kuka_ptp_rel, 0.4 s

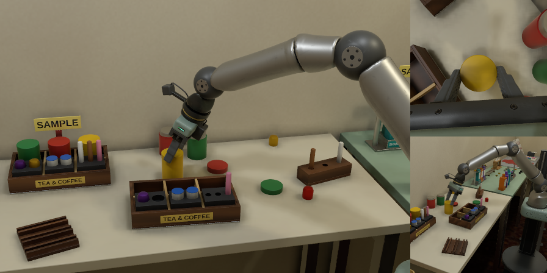R joints 59 42 16 76 -7 39 -11, 520 -516 900, 35 -23 -91, -56 -83 0, 56. Torso joints 420. Camera 745 754 1573, -21 -87 -44, -97 23 2

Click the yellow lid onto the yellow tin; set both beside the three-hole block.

PTP_REL {A1 -0.09, A2 0.32, A3 -0.10, A4 0.10, A5 -0.04, A6 -0.40, A7 0.03}
GRIP(46.3)
